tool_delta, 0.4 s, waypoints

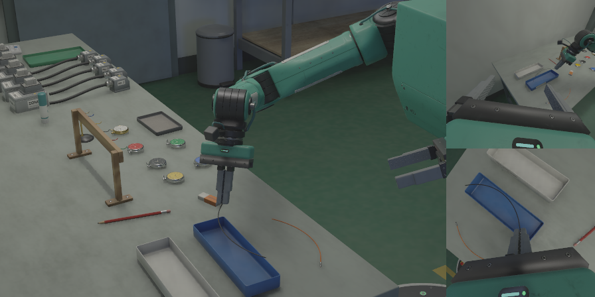R -16 785 1372, -11 92 -39, -96 -1 26, 3. L 296 587 1108, -95 32 4, 11 21 97, 110. Camera 1685, -1 44 90, 100 2 0

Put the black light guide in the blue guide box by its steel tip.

R487505543503500493497 L500500500500500500500
